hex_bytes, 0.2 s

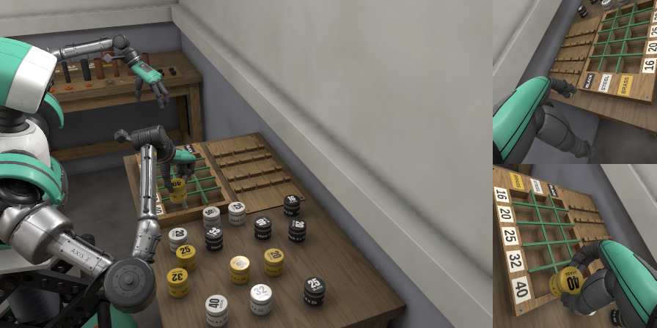R -196 654 939, 0 100 0, 42 0 91, 40, tips 15 19 124, 24 74 125, 6 73 125, -10 42 56, -22 42 51. L -342 601 1361, -1 100 -1, -91 -1 41, 93, tips 15 7 124, 24 -101 126, 7 -101 125, -10 -40 66, -21 -39 60. Base. Camera 1642, 0 54 84, 100 1 0

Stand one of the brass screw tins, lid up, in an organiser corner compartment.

8CF81C81D800800800BD2800800800800800800800800800800800800800800800800800800800800800074800800800800800800800800800800800800800800800800800800
